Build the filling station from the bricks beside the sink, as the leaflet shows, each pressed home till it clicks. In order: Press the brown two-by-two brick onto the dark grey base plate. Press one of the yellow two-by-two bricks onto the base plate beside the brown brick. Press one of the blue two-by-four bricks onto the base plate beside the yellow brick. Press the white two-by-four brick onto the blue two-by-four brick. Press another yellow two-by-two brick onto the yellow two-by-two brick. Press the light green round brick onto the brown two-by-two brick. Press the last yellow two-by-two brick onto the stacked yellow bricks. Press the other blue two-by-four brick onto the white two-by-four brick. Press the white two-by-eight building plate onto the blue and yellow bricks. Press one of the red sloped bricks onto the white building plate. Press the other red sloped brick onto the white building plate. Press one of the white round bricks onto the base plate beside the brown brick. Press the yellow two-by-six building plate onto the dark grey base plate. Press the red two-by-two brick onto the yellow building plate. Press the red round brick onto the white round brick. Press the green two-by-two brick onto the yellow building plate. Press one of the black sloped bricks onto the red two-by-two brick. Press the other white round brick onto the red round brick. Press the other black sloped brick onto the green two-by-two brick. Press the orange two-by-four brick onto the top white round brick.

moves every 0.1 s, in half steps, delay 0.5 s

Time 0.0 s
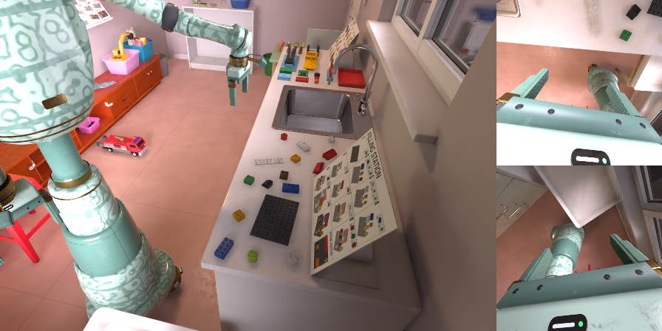C540 R386628340499600500444500417110e320593358 L495625503500600501464500407110e431561535

hold
L496494494
L489484485
L475468466
L461450447
L453438431
L448428422
L444424416
L444424416
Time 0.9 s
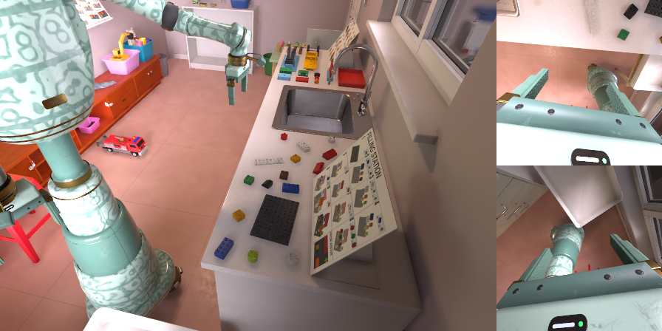C540 R386628340499600500444499417110e320593358 L493622500500600501465500406110e431561535

L444424416e533486473
L444424416e539486462
L444424416e545480454
L444422416e551474445
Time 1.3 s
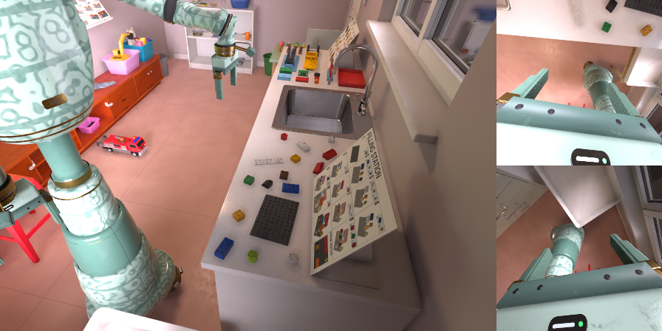C540 R386628340499600500444499417110e320593358 L483608485500600501465501407110e433555538

L446424417e552470437
L445426419e551462430
L455436431e543456438
L468456452e530460454
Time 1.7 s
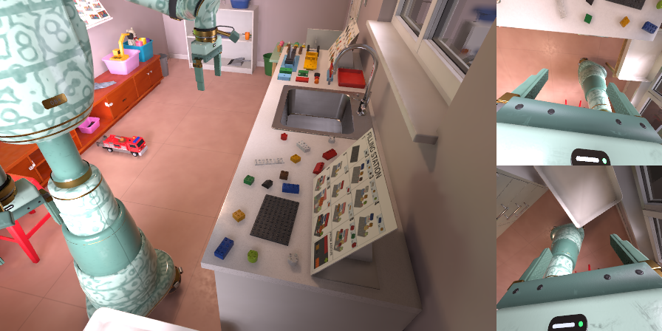C540 R386628340499600500444499417110e320593358 L471592467500600501465501406110e440551532

L479472472e518470473
R499498502 L488486486
L494492493
L496494494
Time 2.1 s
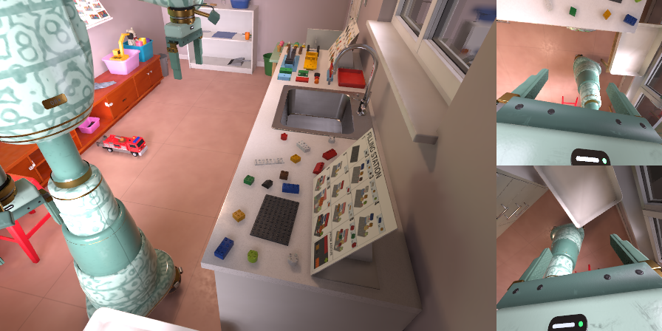C540 R386628340499600500444499417110e320593358 L459576449500600501465501406110e451544519

L498494495
hold
hold
hold
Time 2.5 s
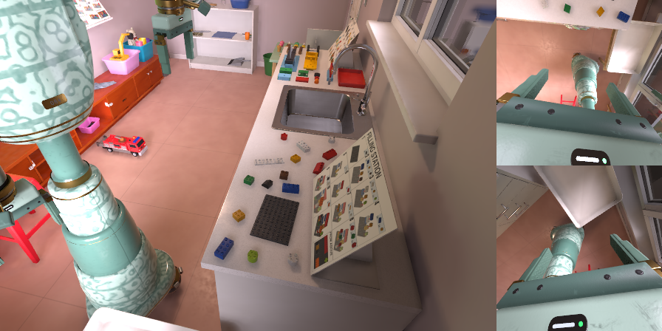C540 R386628340499600500444500417110e320593358 L455571444500600501465500406110e456538512

B500501499
B501506494
B502515486
B504524477
B506532469
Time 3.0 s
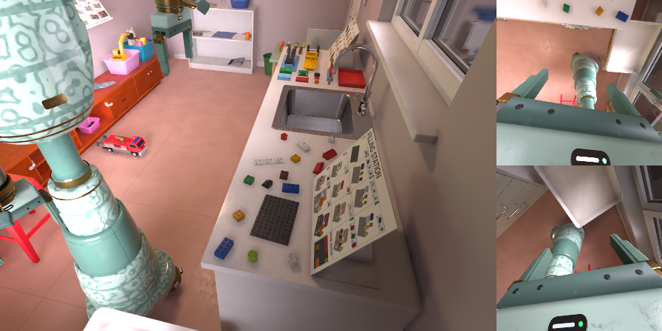C540 R386628340499600500444500417110e320593358 L455570443499600500465500406110e456537511

B507540461
B508545456
B509547453
B509548453
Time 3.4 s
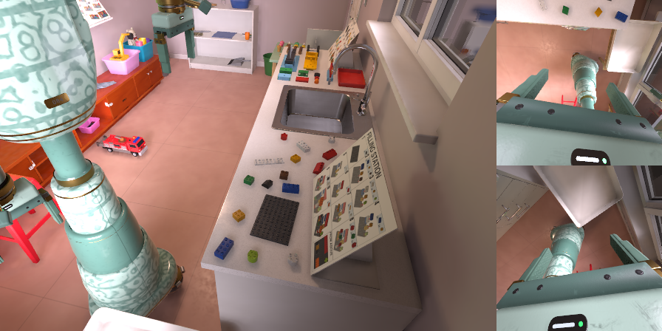C540 R386628341500600500442500419110e320593361 L457570442500600501462500408110e460537511

B509548453
B508544457
B507539462
B505531470
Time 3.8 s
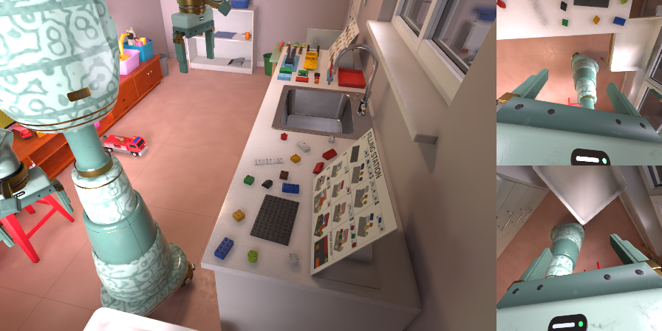C540 R387628351499600500432500426110e324593376 L470570442499600500451500413110e479537510

B504523477
B502514487
B500506495
B499506494
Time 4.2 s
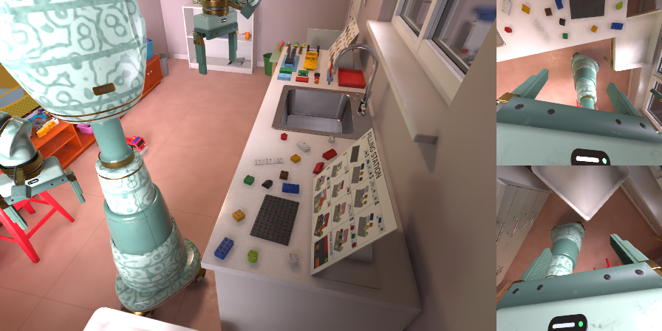C540 R389628360499600500423499436110e330593394 L485571440499600500439500420110e502537505

B498512488
B496519481
B495526475
B494532469
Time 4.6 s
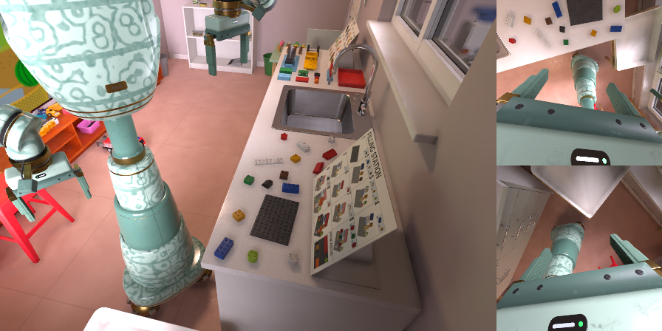C540 R390628364499600500419499441110e334593403 L490571438499600501435500424110e514537501

B494536464
B494539460
B493541459
L500500500 B493542459
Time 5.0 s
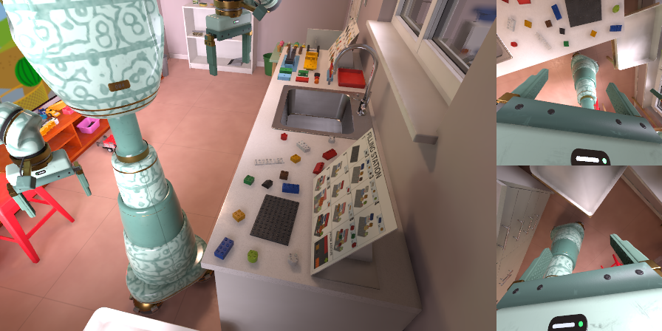C540 R389628368500600500417500445110e335593409 L492570437500600501432500427110e518537501

B493541460
B493539462
B494536465
B495530471
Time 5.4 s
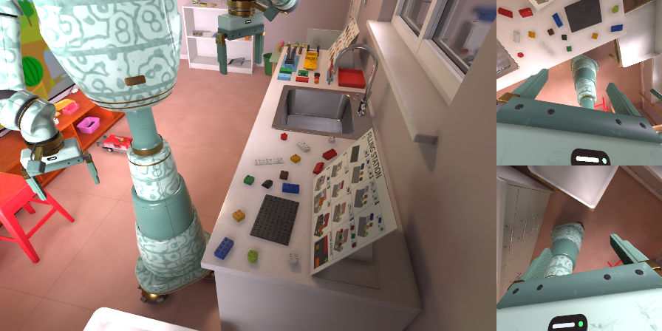C540 R389628380500600500411500454110e340593426 L499570437500600501424500435110e532537497

B496524476
B497517483
B498510490
hold
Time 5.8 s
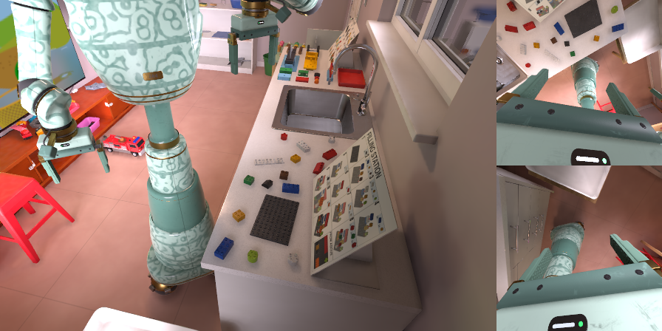C540 R392628394499600500406499465110e347593445 L508571437500600501417500445110e547537492

hold
hold
hold
hold
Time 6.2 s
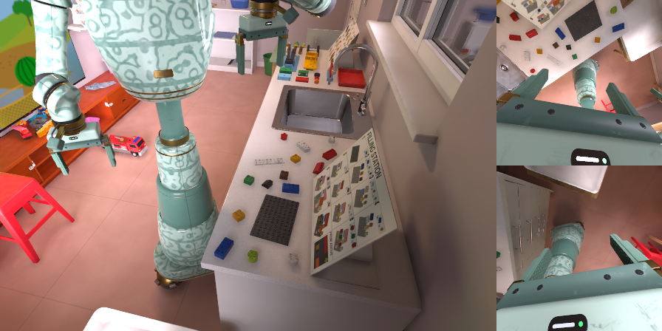C540 R393628400499600500404499471110e353593455 L512571436500600501413500450110e555537488

hold
R499502502 L499502502
R498508499e500508500 L498508499e504494502
R500516500e499518497 L498514499e507490503
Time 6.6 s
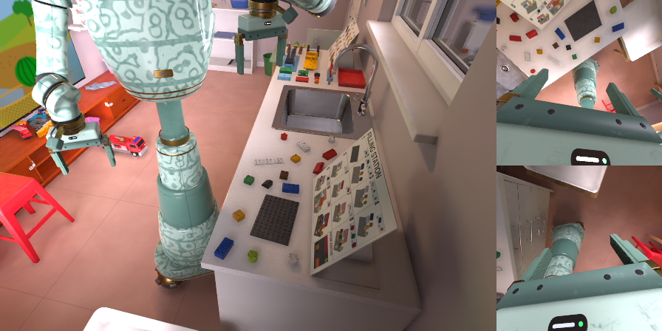C540 R393628400500600500404500472110e353593456 L511570436500600501413500451110e556537488

R500522500e498524499 L502522501e507498503
R500528500e498530499 L501528503e505510504
R499534502e500536500 L499536502e504518502
R499542502e501540503 L499542502e504524502
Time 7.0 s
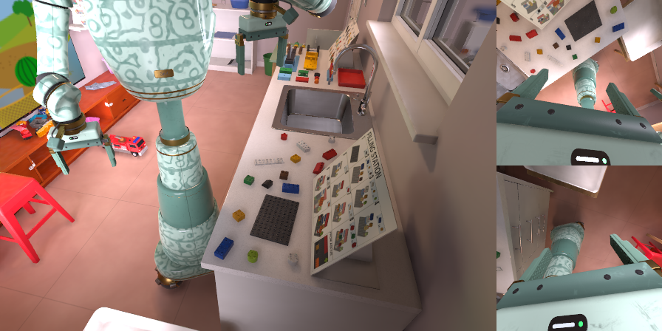C540 R393628400499600500404499472110e353593456 L511571436500600501413500451110e556537488

R500548500e505542504 L500546500e503528503
R500550500e508544508 L500548500e503532503
R499544502e503542503 L500542500e502530501
R499540502e500542500 L500540500e502532501
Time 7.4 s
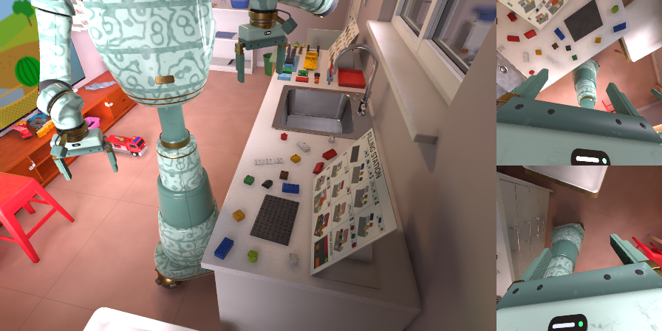C540 R393634400499600500404500472110e353598456 L511577436500600501413500451110e557537488

R499540502e498542499 L499540502e502534501
R500540500e498542499 L499540502e502534501
R500540500e500542500 L500540500e502534501
R500542500e500542500 L500542500e503534499
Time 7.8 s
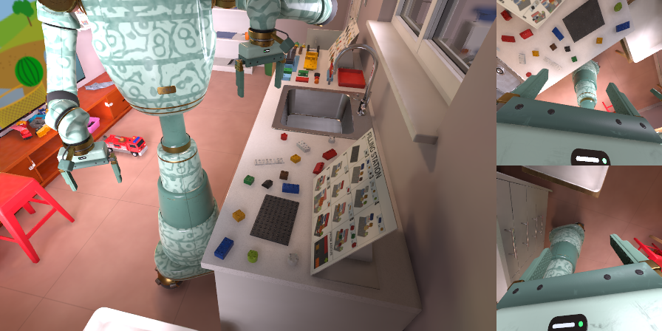C540 R393645400500600500404500472110e354607457 L511587436500600501413500451110e558544489

R500542500e500542500 L500544500e503536499
R499540502e498542499 L500540500e503536499
R499542502e500542500 L499540502e503536499
R500542500e500542500 L499540502e503536499
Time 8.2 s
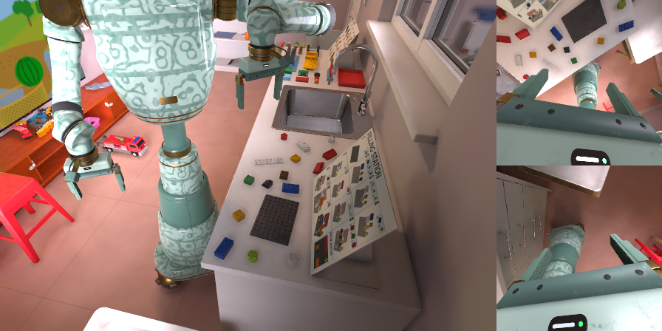C540 R393654400499600500404500472110e354617457 L511596436500600501413500451110e558551489

R500538500e499540497 L500538500e503536499
R500536500e497540497 L500538500e501536498
R500540500e500542500 L500542500e503536499
R500542500e500542500 L500542500e503536499
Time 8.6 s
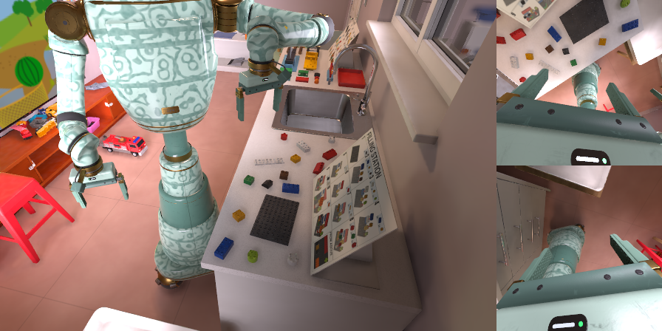C540 R393663400499600500404500472110e354626457 L511606436500600501413500451110e559559489

R499540502e498540499 L500538500e503536499
R499538502e497540497 L499538502e503536499
R499542502e499542497 L499542502e503538499
R500540500e499542497 L500540500e502536496
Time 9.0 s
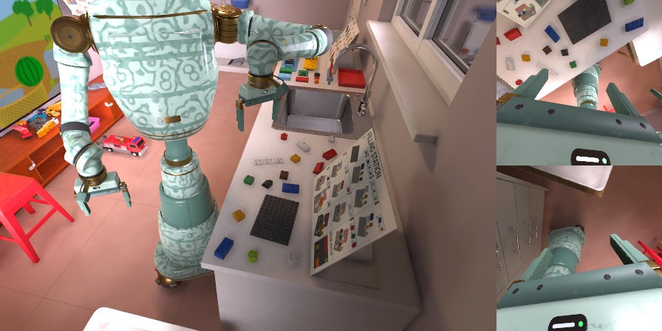C540 R393673400499600500404500472110e354637457 L511616436500600501413500450110e559569489

R500540500e501542498 L500540500e502538496
R500542500e501542498 L499542502e503538497
R500540500e499542497 L499540502e503538497
R500538500e497542497 L500538500e503536497
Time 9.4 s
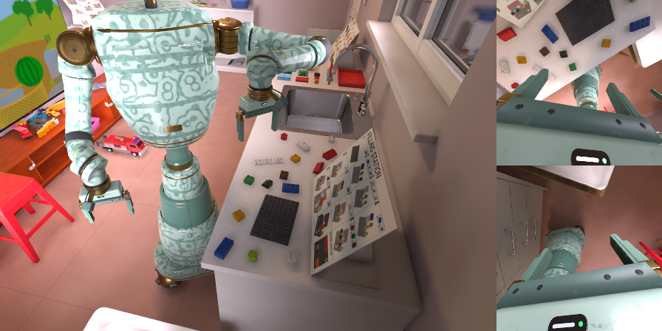C540 R393681400499600500404499472110e354644457 L511624436500600501413500450110e560575488

R500542500e498542499 L500542500e503538497
R499544502e500542500 L500542500e503538497
R499538502e499540497 L500538500e504536495
R499536502e497540497 L499538502e504536495
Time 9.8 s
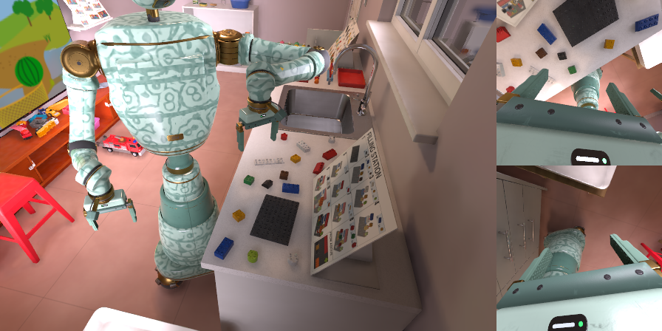C540 R393691400499600500404500472110e354653457 L511633436500600501413500451110e560583488

R500540500e499542497 L499540502e504538495
R500542500e499542497 L500540500e504538495
R500540500e499542497 L500540500e504536495
R500540500e497542497 L499540502e504536495
